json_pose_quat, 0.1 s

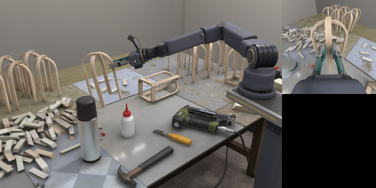R 612 352 286, 56 77 -32, 81 -58 1, 16. Camera -546 820 736, 80 -42 -44, -47 -88 -1
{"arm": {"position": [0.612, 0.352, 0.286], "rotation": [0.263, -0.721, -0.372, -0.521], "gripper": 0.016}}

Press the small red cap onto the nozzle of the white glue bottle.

{"arm": {"position": [0.615, 0.322, 0.295], "rotation": [0.229, -0.736, -0.308, -0.558], "gripper": 0.000}}
